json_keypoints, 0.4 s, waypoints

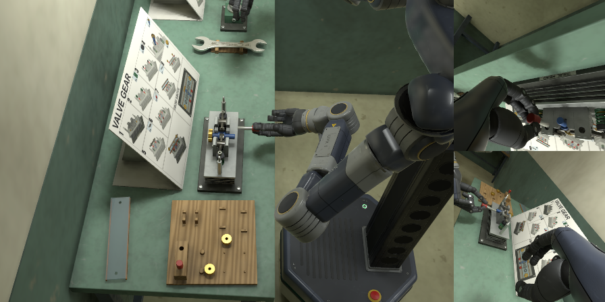R 431 -332 223, 12 27 -96, 37 88 29, 32, tips 15 24 124, 24 70 125, 6 70 125, -10 40 66, -21 39 59. L 380 -20 101, 100 1 -1, 0 50 86, 6, tips 15 -36 124, 24 -59 125, 6 -55 125, -10 -43 56, -22 -41 51. Base. Camera 417 814 1217, 3 -56 -83, -100 -5 0
{"right": {"points": [417.2, -364.5, 337.5, 421.6, -354.9, 215.2, 440.6, -309.3, 230.4], "thumb": [15.0, 23.6, 124.5], "index": [23.7, 70.3, 125.5], "middle": [6.1, 70.3, 125.3], "ring": [-9.7, 40.1, 66.5], "little": [-21.3, 38.9, 59.1]}, "left": {"points": [259.9, -21.1, 102.4, 380.0, -13.6, 112.7, 379.9, -26.9, 89.9], "thumb": [15.5, -35.5, 124.0], "index": [23.7, -59.1, 125.0], "middle": [5.7, -54.7, 124.8], "ring": [-9.9, -42.9, 56.0], "little": [-21.9, -41.5, 51.0]}, "base": [0.0, 0.0, 0.000]}

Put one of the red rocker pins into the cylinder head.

{"right": {"points": [417.2, -363.9, 337.8, 421.6, -354.3, 215.5, 440.6, -308.7, 230.6], "thumb": [15.1, 23.4, 124.5], "index": [23.8, 70.3, 125.1], "middle": [6.1, 69.9, 125.4], "ring": [-9.8, 40.4, 66.2], "little": [-21.0, 38.9, 59.5]}, "left": {"points": [269.6, -28.5, 99.4, 389.7, -23.9, 107.2, 389.5, -34.0, 89.9], "thumb": [14.7, -50.5, 119.0], "index": [22.7, -51.6, 122.6], "middle": [5.5, -48.1, 121.7], "ring": [-10.1, -42.6, 55.8], "little": [-21.6, -41.9, 51.0]}, "base": [0.1, 0.0, 0.000]}
